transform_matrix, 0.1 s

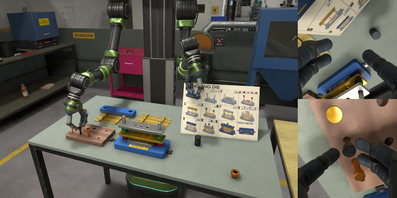R 676 -215 963, -9 3 -100, -95 30 9, 21, tips 0 -19 145, 12 18 147, -12 20 146. L 462 339 1123, 0 0 -100, 77 64 0, 41, tips 0 29 145, 12 -28 146, -12 -29 147. Base. Camera 1504 453 1540, -87 -29 -40, -31 95 -2
right matrix: -0.298 -0.950 -0.088 0.676 -0.955 0.297 0.027 -0.215 0.000 0.092 -0.996 0.963; gripper: 0.021; thumb: 0.000 -0.019 0.145; index: 0.012 0.018 0.147; middle: -0.012 0.020 0.146
left matrix: -0.644 0.765 -0.002 0.462 0.765 0.644 0.001 0.339 0.002 -0.001 -1.000 1.123; gripper: 0.041; thumb: 0.000 0.029 0.145; index: 0.012 -0.028 0.146; middle: -0.012 -0.029 0.147
base: 0.000 0.000 0.000

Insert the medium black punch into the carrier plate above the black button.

right matrix: -0.298 -0.950 -0.087 0.676 -0.954 0.297 0.027 -0.215 0.000 0.091 -0.996 0.956; gripper: 0.013; thumb: 0.000 -0.014 0.145; index: 0.012 0.013 0.147; middle: -0.012 0.016 0.146
left matrix: -0.644 0.765 -0.002 0.462 0.765 0.644 0.000 0.339 0.002 -0.002 -1.000 1.123
